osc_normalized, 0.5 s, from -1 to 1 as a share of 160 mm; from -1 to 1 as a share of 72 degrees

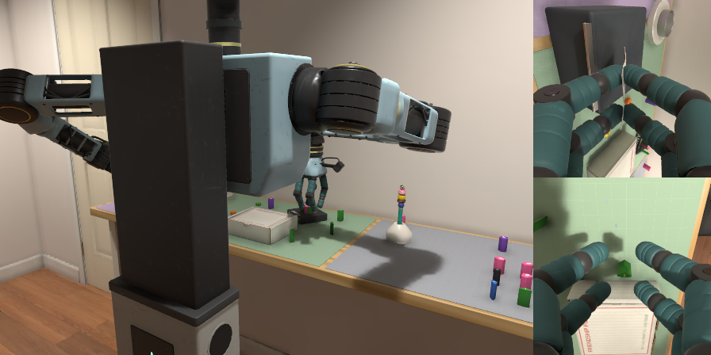R 401 1 926, 0 0 -100, -100 0 0, 19, tips 19 -18 131, 19 18 131, -19 18 131, -19 -18 131. L 299 528 929, 82 1 -58, 58 1 82, 0, tips 19 6 130, 19 -5 130, -19 -5 130, -19 6 131. Base. Camera -547 -493 1245, 81 55 -22, 56 -83 -1

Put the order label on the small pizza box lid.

[0.000, 0.000, 0.000, 0.000, 0.000, 0.000, 0.64, 0.000, 0.000, 0.000, 0.000, 0.000, 0.000, 0.000, 0.000, 0.000, 0.000, 0.000, 0.000, 0.002, -0.003, 0.069, 0.000, 0.000, 0.000, 1.00, 0.000, 0.000, 0.000, 0.000, 0.000, 0.000, 0.000, 0.000, 0.000, 0.000, 0.000, 0.000, 0.000, 0.000, 0.000]
